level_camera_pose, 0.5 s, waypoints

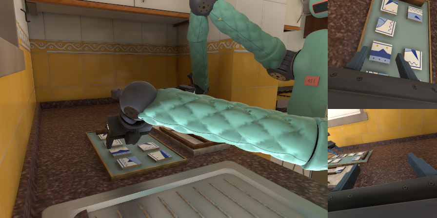R 43 149 1187, -85 1 -52, -52 -7 85, 110. L -124 227 625, -34 70 63, 88 0 47, 66. Camera 1189, 0 20 98, 100 0 0
R511537547415501448448493585110 L469557406466570563588500547066

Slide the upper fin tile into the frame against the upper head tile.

L467564410467570563589500546066
